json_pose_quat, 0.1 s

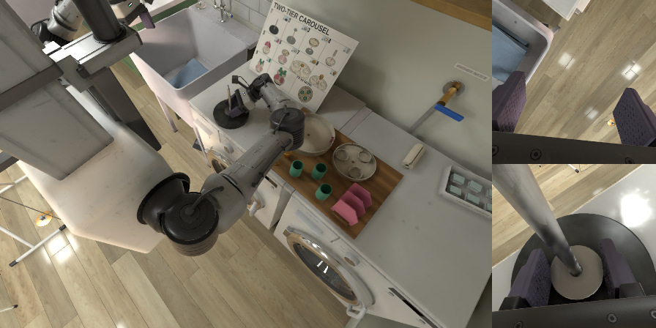R 489 97 44, -70 50 -50, 58 81 0, 54. L 375 377 319, 7 -19 -98, -94 -34 0, 94. Base. Camera 37 -388 770, 35 31 -88, 64 -77 -2
{"right": {"position": [0.489, 0.097, 0.044], "rotation": [0.477, -0.266, -0.824, -0.153], "gripper": 0.054}, "left": {"position": [0.375, 0.377, 0.319], "rotation": [0.058, 0.813, -0.572, 0.087], "gripper": 0.094}, "base": [0.000, 0.000, 0.000]}

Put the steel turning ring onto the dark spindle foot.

{"right": {"position": [0.489, 0.097, 0.043], "rotation": [0.477, -0.267, -0.824, -0.152], "gripper": 0.065}}
